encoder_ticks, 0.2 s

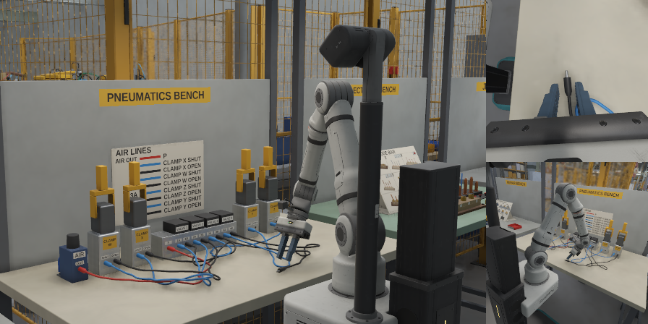R joints 24 21 133 34 49 -150, 386 -39 48, -8 50 -86, 99 15 0, 24. Torso joints 479. Base. Camera -955 1321 633, 74 -65 -15, -66 -75 0
2316,2291,3561,2439,2602,337,24,479,0,0,2048

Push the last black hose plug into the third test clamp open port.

2309,2327,3568,2466,2563,302,24,479,0,0,2048
